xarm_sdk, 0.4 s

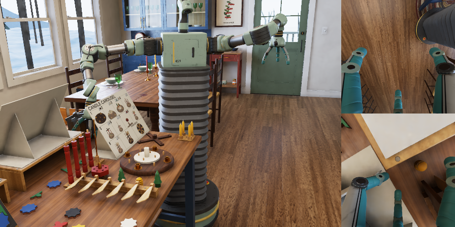R 396 -544 71, 14 -11 -98, -98 -15 -12, 95, tips 0 -31 147, 89 51 135, -27 15 147. L 170 587 388, 1 0 -100, 0 -100 0, 142, tips 0 82 147, 71 -41 147, -71 -41 147. Base. Camera 2014 -241 672, -95 8 -30, 10 99 -3
right.set_servo_cartesian([396.1, -543.8, 70.8, -173.1, -7.6, -82.2])
right.set_gripper_position(565)
right.move_thumb(0.0, -31.4, 146.6)
right.move_index(89.3, 51.4, 134.5)
right.move_middle(-27.4, 15.4, 146.9)
left.set_servo_cartesian([169.6, 587.3, 387.7, -179.8, -0.7, -0.1])
left.set_gripper_position(850)
left.move_thumb(0.0, 82.0, 146.6)
left.move_index(71.1, -41.1, 146.5)
left.move_middle(-71.1, -41.0, 146.5)
base.move(0.0, 0.0, 0.0)

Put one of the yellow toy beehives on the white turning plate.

right.set_servo_cartesian([395.7, -543.1, 58.4, -173.8, -6.8, -81.4])
right.set_gripper_position(566)
right.move_thumb(0.0, -31.8, 146.6)
right.move_index(89.4, 51.4, 134.4)
right.move_middle(-27.5, 15.4, 146.9)
left.set_servo_cartesian([169.7, 587.2, 387.7, -179.8, -0.8, -0.1])
base.move(0.0, -0.2, 0.0)
